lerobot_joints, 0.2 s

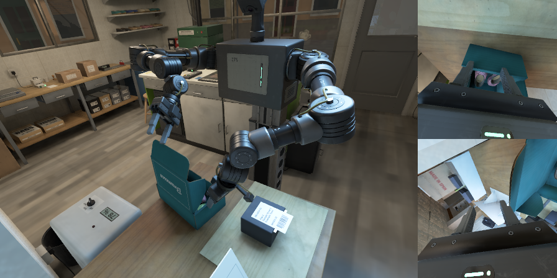R joints 100 19 -95 108 -55 -44 70, 641 -9 1160, 79 36 -50, -55 4 -84, 54. L joints 85 32 -104 85 -54 13 51, 564 161 909, -2 -42 -91, 100 -7 0, 60. Torso joints 792. Base. Camera 959 545 1500, -61 -60 -52, -67 74 -8
{"right_j1.pos": 100.4, "right_j2.pos": 19.0, "right_j3.pos": -94.5, "right_j4.pos": 108.4, "right_j5.pos": -55.3, "right_j6.pos": -44.2, "right_j7.pos": 69.7, "right_grip.pos": 49, "left_j1.pos": 84.7, "left_j2.pos": 31.9, "left_j3.pos": -103.8, "left_j4.pos": 85.5, "left_j5.pos": -53.7, "left_j6.pos": 12.7, "left_j7.pos": 51.5, "left_grip.pos": 54, "t1.pos": 791.7, "forward.pos": 0.0, "left.pos": 0.0, "turn_left.pos": 0.0}

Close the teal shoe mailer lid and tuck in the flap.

{"right_j1.pos": 98.5, "right_j2.pos": 19.3, "right_j3.pos": -95.0, "right_j4.pos": 107.5, "right_j5.pos": -52.6, "right_j6.pos": -44.6, "right_j7.pos": 66.5, "right_grip.pos": 49, "left_j1.pos": 84.4, "left_j2.pos": 31.4, "left_j3.pos": -104.2, "left_j4.pos": 84.9, "left_j5.pos": -53.7, "left_j6.pos": 12.6, "left_j7.pos": 51.1, "left_grip.pos": 54, "t1.pos": 791.4, "forward.pos": 0.0, "left.pos": 0.0, "turn_left.pos": 0.0}
